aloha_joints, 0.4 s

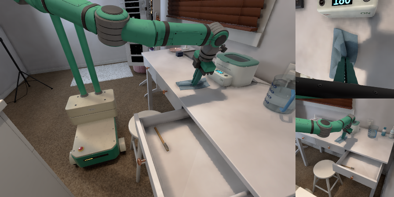R joints -41 70 -82 50 -90 82 2, 280 688 130, -34 2 -94, 94 -5 -34, 3. Camera 869 281 505, -80 19 -57, 26 96 -5
[-0.721, 1.228, -1.432, 0.873, -1.571, 1.437, 0.032, 0.02]

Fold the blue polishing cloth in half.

[-0.718, 1.235, -1.434, 0.869, -1.573, 1.441, 0.028, 0.19]
